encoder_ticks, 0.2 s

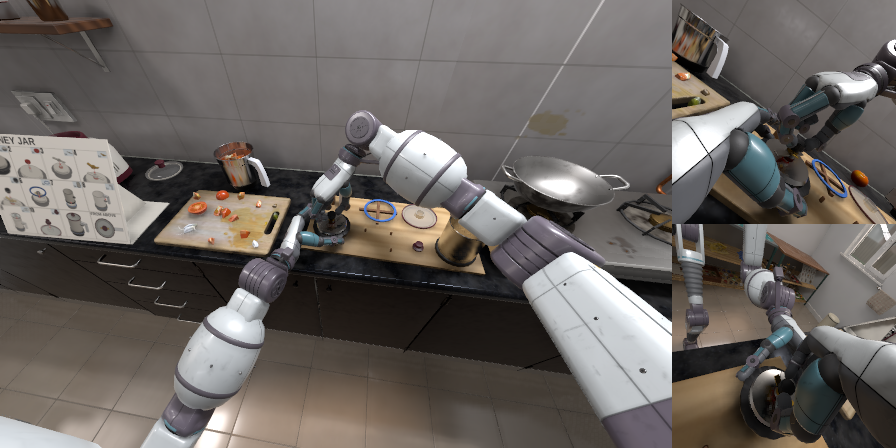R joints 92 16 -65 81 98 -91 -69, 678 110 73, 0 0 -100, -65 76 0, 13, tips 24 34 133, 26 82 135, 8 54 93. L joints 19 17 -9 125 15 -33 74, 663 110 41, 55 -77 -31, -83 -54 -14, 118, tips 24 -3 155, 38 -152 142, 7 -131 154. Torso joints 442. Base. Head 10 47. Camera 213 14 546, 67 12 -73, 17 -99 0
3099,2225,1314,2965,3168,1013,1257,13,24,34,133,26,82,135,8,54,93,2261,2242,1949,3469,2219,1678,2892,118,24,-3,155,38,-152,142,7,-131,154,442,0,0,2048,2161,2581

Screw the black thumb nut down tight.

3100,2225,1314,2965,3168,1013,1258,8,24,38,133,27,78,135,8,54,93,2261,2242,1949,3469,2221,1676,2893,103,21,-28,155,37,-152,142,7,-107,155,442,0,0,2048,2160,2581
